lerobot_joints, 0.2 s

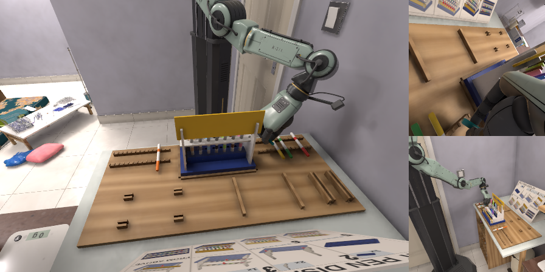R joints -104 44 39 -23 -103 101, 8 584 75, -18 -23 -96, 98 -7 -17, 0, tips 20 44 149, 22 69 150, 8 53 78, -13 50 69. Torso joints 788. Base. Camera 453 913 489, -39 -68 -62, -86 51 -1
{"j1.pos": -103.7, "j2.pos": 44.4, "j3.pos": 38.6, "j4.pos": -23.1, "j5.pos": -102.6, "j6.pos": 100.8, "grip.pos": 0, "thumb_x.pos": 19.8, "thumb_y.pos": 43.8, "thumb_z.pos": 148.5, "index_x.pos": 21.7, "index_y.pos": 68.7, "index_z.pos": 149.8, "middle_x.pos": 8.0, "middle_y.pos": 53.1, "middle_z.pos": 78.5, "ring_x.pos": -13.3, "ring_y.pos": 50.0, "ring_z.pos": 69.1, "t1.pos": 788.0, "forward.pos": 0.0, "left.pos": 0.0, "turn_left.pos": 0.0}

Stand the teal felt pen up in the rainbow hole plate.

{"j1.pos": -104.4, "j2.pos": 44.9, "j3.pos": 37.9, "j4.pos": -25.7, "j5.pos": -104.7, "j6.pos": 92.2, "grip.pos": 0, "thumb_x.pos": 20.6, "thumb_y.pos": 50.4, "thumb_z.pos": 146.6, "index_x.pos": 22.5, "index_y.pos": 63.3, "index_z.pos": 148.2, "middle_x.pos": 8.0, "middle_y.pos": 52.5, "middle_z.pos": 78.7, "ring_x.pos": -13.2, "ring_y.pos": 49.8, "ring_z.pos": 69.5, "t1.pos": 787.9, "forward.pos": 0.0, "left.pos": -0.1, "turn_left.pos": 0.0}
